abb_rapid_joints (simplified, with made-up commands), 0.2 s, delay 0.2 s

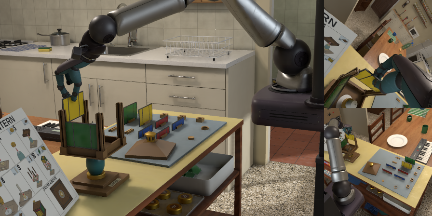R joints -45 49 3 59 -45 52 60, 600 433 1132, 8 -15 -99, 99 11 7, 0, tips 15 38 124, 23 52 125, 7 52 125, -10 43 55, -22 42 50. Torso joints 795. Base. Camera -282 1546 1460, 45 -86 -26, -89 -46 -3
MoveAbsJ [-44.9,48.8,3.2,59.3,-44.5,51.6,59.6], v10, fine, tool0;
g_MoveTo 0.0;
Set_thumb [14.8,38.2,124.1];
Set_index [23.0,52.5,125.4];
Set_middle [7.3,52.0,125.3];
Set_ring [-9.8,42.9,55.5];
Set_little [-21.8,41.9,50.4];
Set_torso [794.8];
Set_base [0.0,0.0,0.0];

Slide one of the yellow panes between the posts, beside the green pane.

MoveAbsJ [-45.9,52.4,1.1,62.3,-46.8,45.9,64.5], v150, fine, tool0;
Set_thumb [15.7,53.3,118.9];
Set_index [21.5,45.3,122.5];
Set_middle [5.3,43.9,121.3];
Set_ring [-9.9,42.6,55.6];
Set_little [-21.2,41.1,50.8];
